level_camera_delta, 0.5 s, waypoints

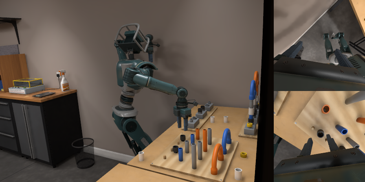R 229 503 1260, -1 100 -1, 44 0 -90, 48. L 116 173 2141, 0 100 -1, 7 -1 -100, 110. Base. Camera 585, -2 21 98, 100 8 0

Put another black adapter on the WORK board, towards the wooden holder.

R496509494500489501500 L500500500 B500500500
